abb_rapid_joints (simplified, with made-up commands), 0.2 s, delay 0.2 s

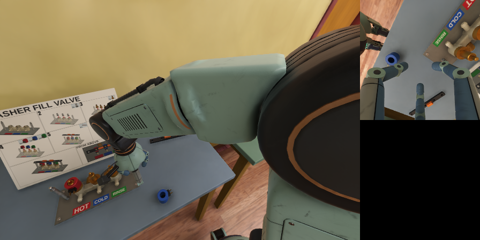R joints -39 6 110 -6 58 30, 319 254 1058, 0 0 -100, 98 20 0, 57, tips 0 -36 146, 31 18 146, -31 19 146. Torso joints 260. Base. Camera 53 182 1516, 70 -25 -67, -33 -94 0
MoveAbsJ [-39.0,5.5,109.9,-6.3,57.7,30.2], v10, fine, tool0;
g_MoveTo 56.9;
Set_thumb [0.0,-36.5,146.1];
Set_index [31.5,18.5,146.3];
Set_middle [-31.2,18.6,146.1];
Set_torso [260.0];
Set_base [0.0,0.0,0.0];

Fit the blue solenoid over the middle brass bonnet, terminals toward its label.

MoveAbsJ [-37.7,-1.9,121.1,-6.4,54.2,15.8], v300, fine, tool0;
Set_thumb [0.0,-36.6,146.1];
Set_index [31.5,18.6,146.3];
Set_middle [-31.3,18.8,146.1];
